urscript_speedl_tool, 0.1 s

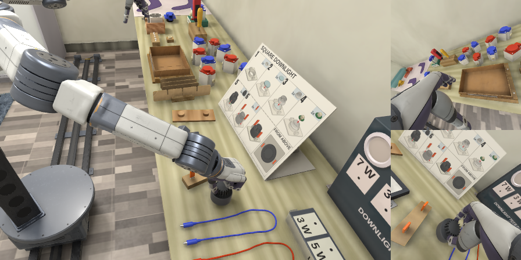R 104 600 440, 0 100 0, 89 0 46, 21, tips 15 22 124, 15 71 125, 7 45 64, -10 41 57, -21 41 52. L -240 412 1192, 0 100 0, -68 0 -73, 96, tips 15 12 123, 21 -106 124, 4 -106 125, -13 -107 122, -28 -104 102. Base. Camera 1468, 3 67 75, 100 -4 0

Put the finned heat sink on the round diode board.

speedl(in_tool([0.114, 0.008, -0.152, -0.01, -0.01, -0.59]), a=5) # right
rq_move(238) # right
set_thumb([0.000, 0.000, 0.000]) # right
set_index([0.000, 0.000, 0.000]) # right
set_middle([0.000, 0.000, 0.000]) # right
set_ring([-0.012, 0.009, -0.011]) # right
set_little([-0.003, 0.008, -0.010]) # right
speedl(in_tool([0.000, 0.000, 0.000, 0.00, 0.00, 0.00]), a=5) # left
rq_move(0) # left
set_thumb([0.000, 0.000, 0.000]) # left
set_index([0.000, 0.000, 0.000]) # left
set_middle([0.000, 0.000, 0.000]) # left
set_ring([0.000, 0.000, 0.000]) # left
set_little([0.000, 0.000, 0.000]) # left
set_base([0.000, 0.000, 0.00])
